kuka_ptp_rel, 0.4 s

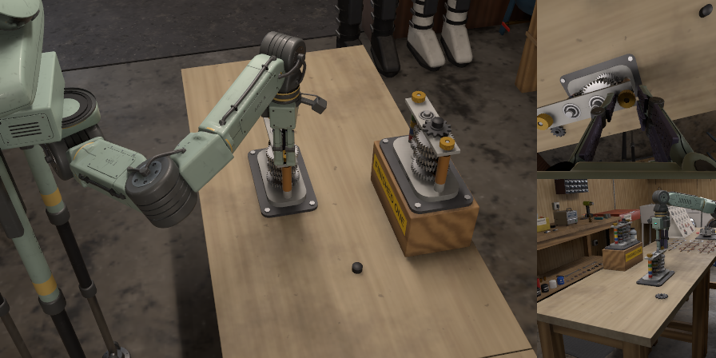R joints 65 106 -71 107 111 -102 -114, 663 -61 155, 0 0 -100, -32 -95 0, 34. Torso joints 606. Base. Camera 459 -1108 1054, 11 73 -68, 98 -19 -4

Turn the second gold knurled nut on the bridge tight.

PTP_REL {A1 -1.24, A2 -3.43, A3 2.40, A4 0.01, A5 -2.41, A6 -3.44, A7 -39.79}
